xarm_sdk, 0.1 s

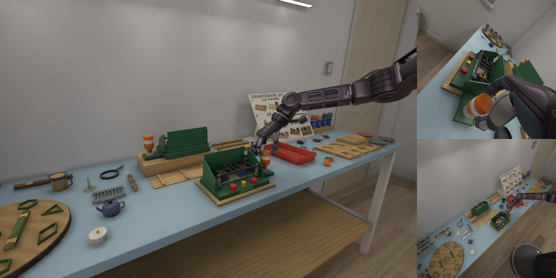R 508 -301 88, -1 -1 -100, 66 75 -1, 42, tips 13 12 104, 20 67 105, 5 66 105, -8 34 55, -18 33 48. Base. Camera 271 390 355, 56 -77 -29, -81 -58 -1
arm.set_servo_cartesian([508.0, -300.7, 88.3, -179.2, 0.0, 138.7])
arm.set_gripper_position(442)
arm.move_thumb(12.5, 12.0, 104.2)
arm.move_index(19.7, 66.7, 105.0)
arm.move_middle(5.4, 66.2, 105.3)
arm.move_ring(-8.1, 33.6, 54.5)
arm.move_little(-18.3, 32.9, 48.2)
base.move(0.0, 0.0, 0.0)

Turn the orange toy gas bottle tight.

arm.set_servo_cartesian([508.8, -299.2, 88.7, -179.8, -0.1, 166.6])
arm.set_gripper_position(347)
arm.move_thumb(12.3, 16.9, 104.2)
arm.move_index(19.7, 64.6, 105.0)
arm.move_middle(5.4, 63.0, 105.3)
arm.move_ring(-8.1, 33.6, 55.6)
arm.move_little(-17.8, 32.9, 49.0)
base.move(-0.1, -0.1, 0.0)
